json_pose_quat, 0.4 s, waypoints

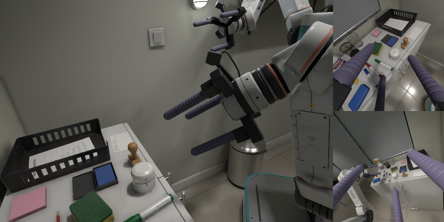R 455 138 374, 49 87 -7, 83 -44 33, 116. L 453 533 210, 83 4 -55, 5 -100 0, 90. Camera 368 868 407, 32 -85 -42, -95 -32 -7
{"right": {"position": [0.455, 0.138, 0.374], "rotation": [0.239, -0.561, -0.470, -0.638], "gripper": 0.116}, "left": {"position": [0.453, 0.533, 0.210], "rotation": [0.011, -0.880, -0.022, -0.473], "gripper": 0.090}}

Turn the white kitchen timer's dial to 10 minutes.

{"right": {"position": [0.456, 0.138, 0.373], "rotation": [0.240, -0.561, -0.470, -0.638]}, "left": {"position": [0.538, 0.510, 0.140], "rotation": [0.107, -0.959, 0.009, -0.264]}}
